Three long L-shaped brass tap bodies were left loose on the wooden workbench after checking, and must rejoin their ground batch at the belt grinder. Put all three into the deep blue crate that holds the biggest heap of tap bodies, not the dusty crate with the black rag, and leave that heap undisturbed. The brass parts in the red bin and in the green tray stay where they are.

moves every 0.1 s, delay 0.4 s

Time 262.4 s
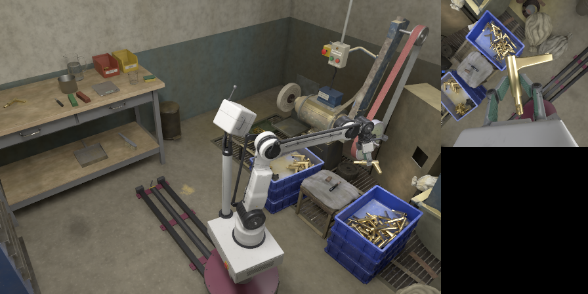C536 R701786604534594500499500400025e557733568

R518559514502502502500
R519564515503502503500
R521568516503502503500
R521569516503502503500
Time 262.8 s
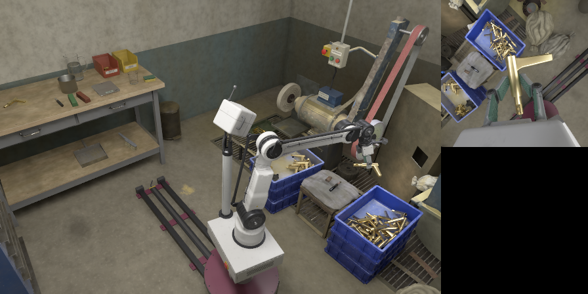C536 R705796606533594500498501400025e561734569

R521569516503502502500
R521569516503502502500
R521569516503502502500
R521569516503502503500
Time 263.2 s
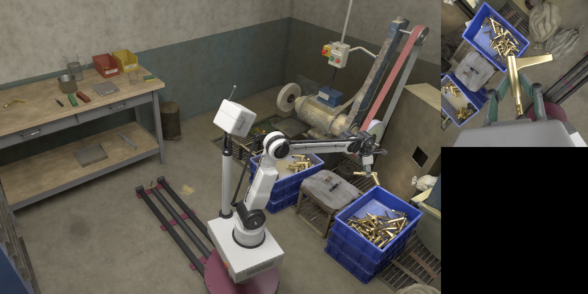C536 R711817610530595503496504400025e571737573

R521570516503502503500
R521569516503502503500
R521569515503502503500
R521569515503502503500
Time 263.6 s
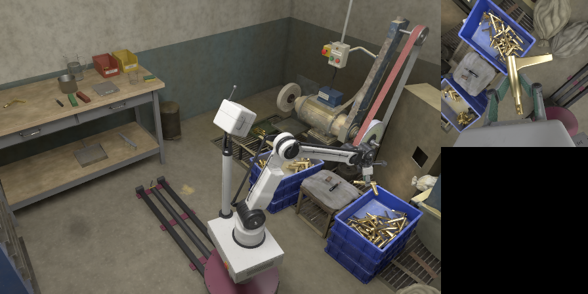C536 R718839616528596505493508401025e585741577

R521569515503502502500
R521569516503502502500
R521569516502502502500
R521569516503502503500
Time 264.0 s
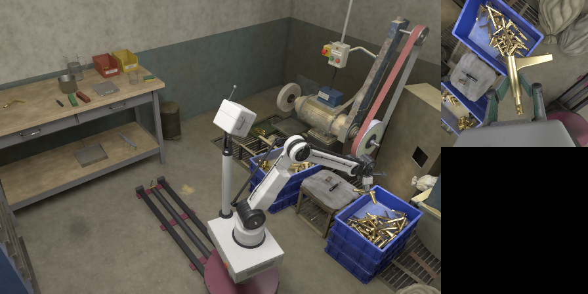C536 R725861620525596508491511401025e600750582

R521570516503502503500
R521570516503502503500
R521570516503502502500
R521569516503502502500
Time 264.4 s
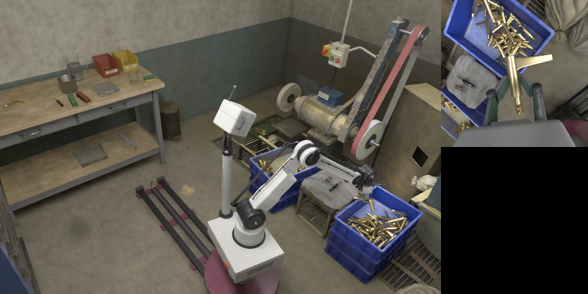C536 R732884626523597511488514402025e615762587

R519569514502502502500
R517568512502502502500
R513566509
R510564507501501501500
